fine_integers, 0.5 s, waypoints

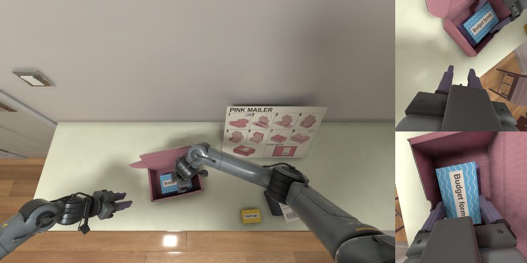R 346 48 55, -4 24 -97, 100 2 -4, 82. L 302 269 136, 7 -48 -87, -79 -56 25, 36. Base. Head -12 68. Camera 216 -12 928, 37 -8 -92, -21 -98 0
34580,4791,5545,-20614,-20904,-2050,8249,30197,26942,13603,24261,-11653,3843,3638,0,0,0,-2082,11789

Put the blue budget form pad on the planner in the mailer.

34569,4642,3360,-20611,-20926,-2242,7376,30233,26929,13637,24256,-11653,3848,3638,0,-15,-1,-2086,11789
